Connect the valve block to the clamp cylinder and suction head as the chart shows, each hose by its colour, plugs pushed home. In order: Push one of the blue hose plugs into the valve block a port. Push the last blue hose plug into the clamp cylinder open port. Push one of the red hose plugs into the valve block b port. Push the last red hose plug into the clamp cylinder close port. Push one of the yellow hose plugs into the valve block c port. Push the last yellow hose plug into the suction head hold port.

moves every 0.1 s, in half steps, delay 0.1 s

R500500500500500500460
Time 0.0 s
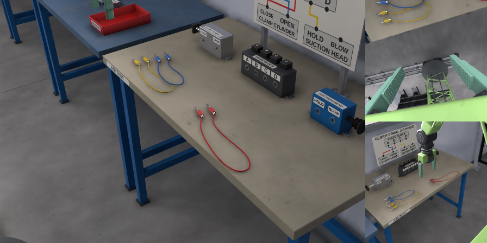C536 R432635583500600500551500414104e375477550

R508512513500494500460
R520530531500482500460
R532552553500470500460
R541568570500462500460
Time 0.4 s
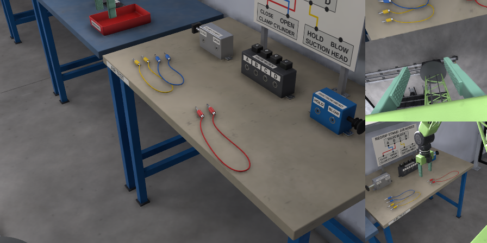C536 R436642590500600500562500421061e381482556

R548576579500458500465
R551580582500456500500
R549580581502454500500
R549580581502454498500
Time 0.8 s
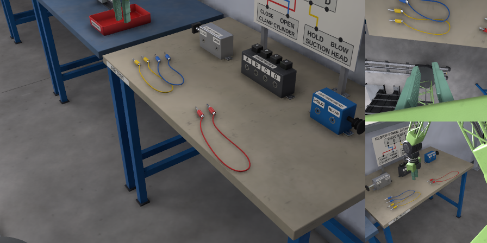C536 R446659607499600500584500446026e396498572

R551580580502456498500
R551578582502456500500
R549578583500454500500
R549580581500454498500
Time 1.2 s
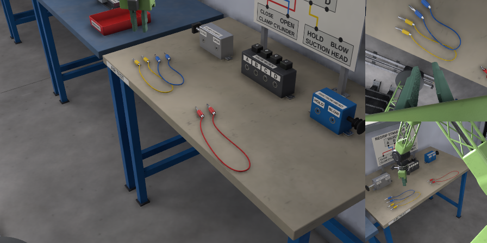C536 R457676625499600499597501478026e408515587

R551580582502454498500
R551580582502454500500
R549578581502456500500
R548576577502458498500
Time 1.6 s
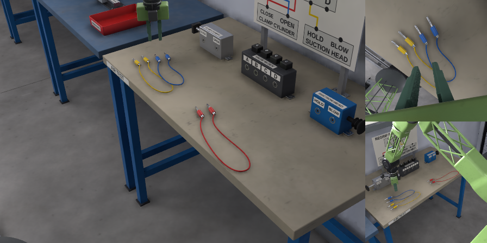C536 R468694643499600499599501512026e417536601

R542562566502464498500
R531548549502472500500
R517526529502484500500
R508510511502494498500
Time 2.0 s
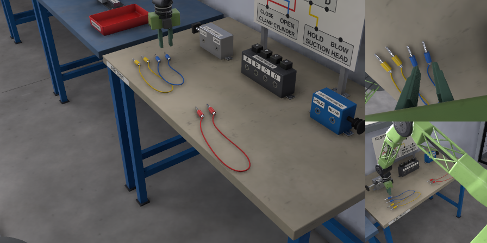C536 R475704654499600500595501533026e422549608

hold
hold
R500504500500500500500
R500520498
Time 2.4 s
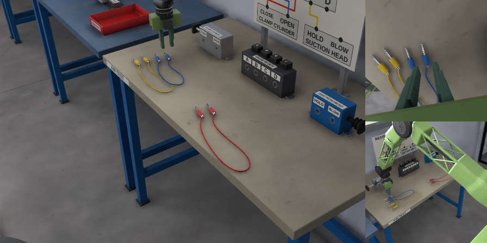C536 R475705654500600500594500533026e422550608

R501538496
R501548496
R502542498
R500534500
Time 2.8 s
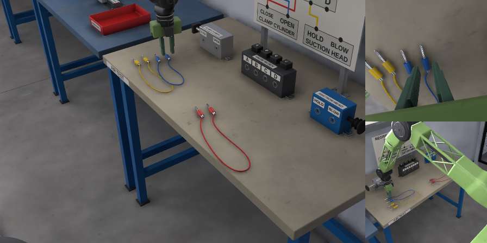C536 R476714653500600500594500533026e425556610

R500528500
R500516500
hold
hold
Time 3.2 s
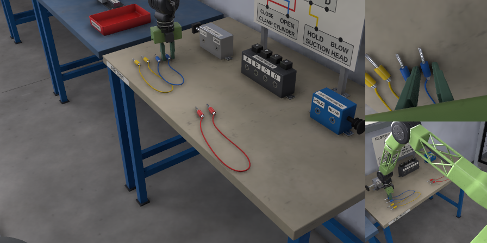C536 R476717653500600500594500533026e426559611

R500500500500500500474
hold
hold
hold
hold
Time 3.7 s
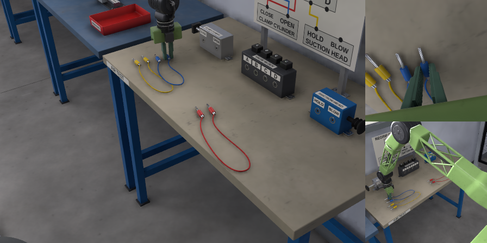C536 R476717653500600500594500533014e426559611

hold
hold
hold
R500470500500504500500
R503440495500512500500
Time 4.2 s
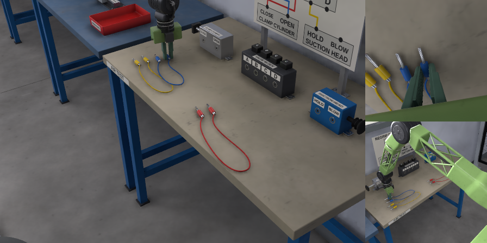C536 R476715653500600500595500532013e425557610

R520426476500526500500
R543438454500542502500
R565462432500554502500
R578482415500560500500
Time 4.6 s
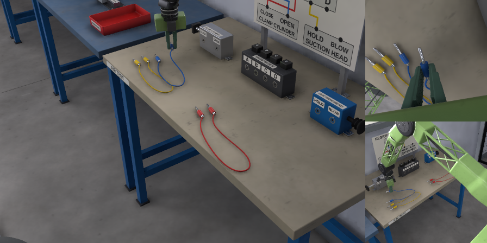C536 R484702644500600500600500503013e427548601

R585496408500562500500
R587500407500564500500
R587502407500564500500
R587504407498564500500
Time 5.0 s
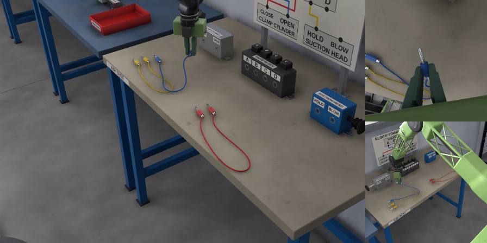C536 R503702623500600501590501456013e438550586

R590504409498562498500
R591510419500560498500
R594520445500554500500
R591528472500544500500
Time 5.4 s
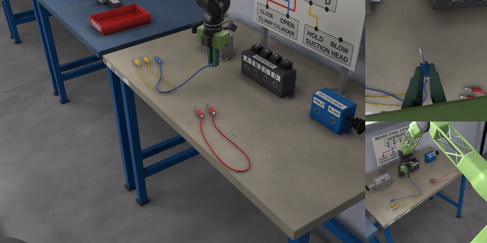C536 R523704606499600500561501421013e449558573

R569532500500524498500
R543524515500508498500
R521514515
R507506507
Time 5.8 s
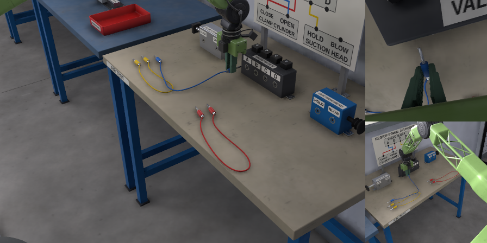C536 R534709607500600500552500415013e454569573

hold
hold
hold
hold
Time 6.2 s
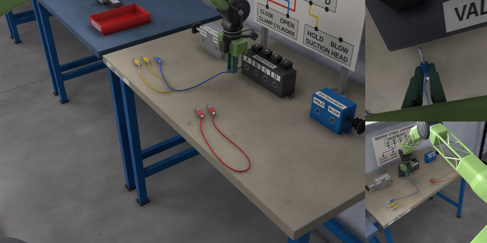C536 R534709608500600500552500415013e454569573

R513500494500502500500
R524500488498502502500
R518502489
hold
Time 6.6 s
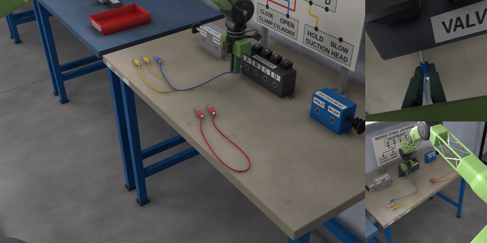C536 R537710606499600499551500414013e456572572

hold
hold
R502500500
R504498501
R507500503
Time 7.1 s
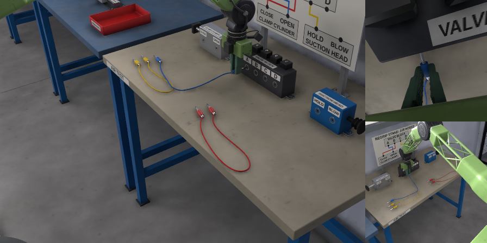C536 R537709606499600499551500414013e456572572

R509500505
R509500506
R509500506
R509500506
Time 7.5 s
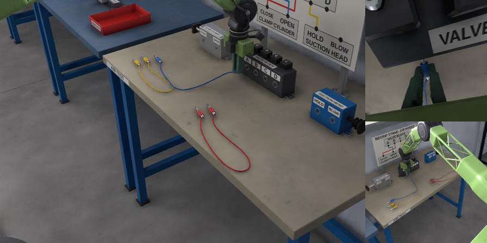C536 R539709607499600499551500414013e457574572

R509500506
R509500506
R511500506
R511502506
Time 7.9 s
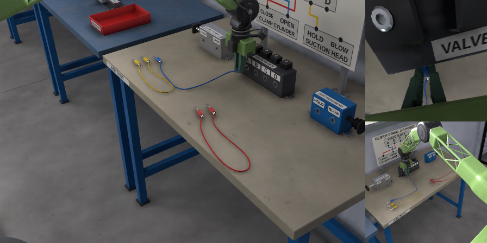C536 R541709608499600499551500414013e457576573

R495500497
hold
hold
hold
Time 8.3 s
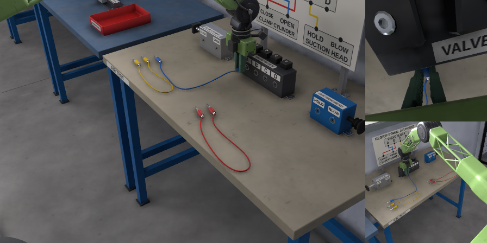C536 R541709608499600499551500414013e457575573

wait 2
R502502502
R505502503
R509502506
R509502506
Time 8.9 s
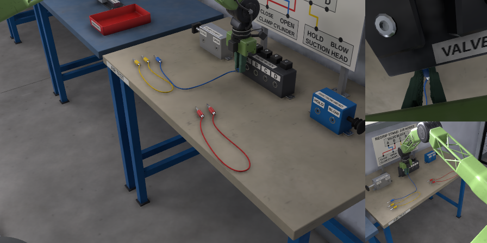C536 R542709608499600499551500414013e457576573

hold
hold
R505502503
R507502505
R514502508
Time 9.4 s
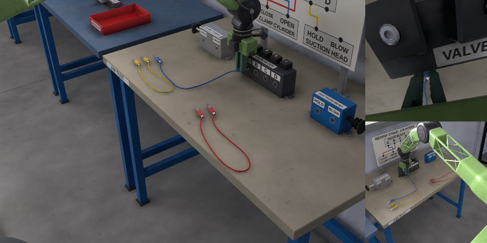C536 R542709609499600499551500414013e457577573

R520502513
R523504514
R518502511
R512502508
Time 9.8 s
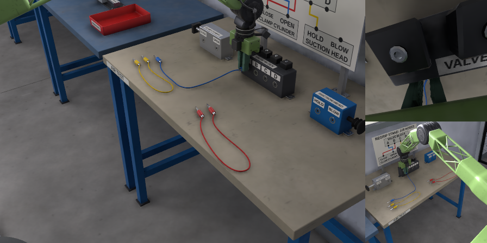C536 R544709610498600499552500414013e458580574

hold
R512502508502502498500
hold
R511502506
R505502503
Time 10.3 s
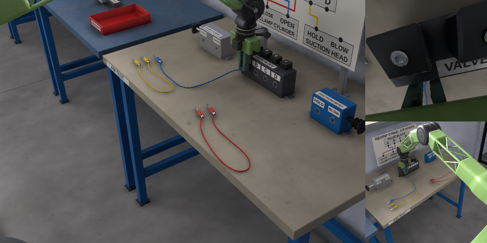C536 R544709610498600499551500414013e458581574

R500502500
R498502498
hold
hold
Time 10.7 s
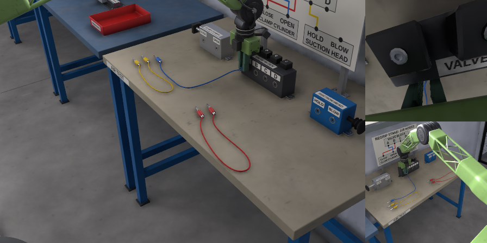C536 R544709610499600500551500414013e458579574

R500500500500500500500
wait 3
R500500500500500500512
hold
hold
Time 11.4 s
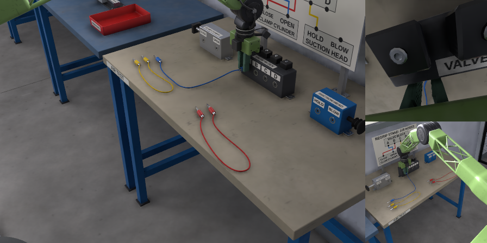C536 R544709610499600500551500414026e458579573

hold
R498490498
R491464495
R474444501498496500500
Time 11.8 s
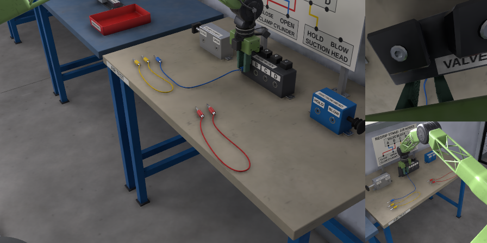C536 R544706610499600500551500414025e457576573

R444448516498490502500
R419468537500474502500
R401490550500452500500
R390502558500436500500
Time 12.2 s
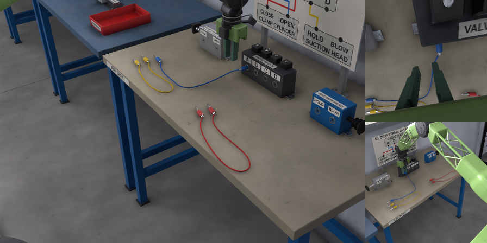C536 R527699616499600499568500426025e448561578

R387510562500428500500
R387510561500428500500
R387510561500428500500
R389510560500428502500
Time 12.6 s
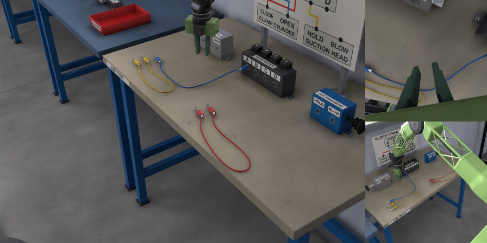C536 R503701630500600499596499473025e437552590

R389510560500428502500
R389510560500430502500
R391510560500430500500
R402510554502440500500
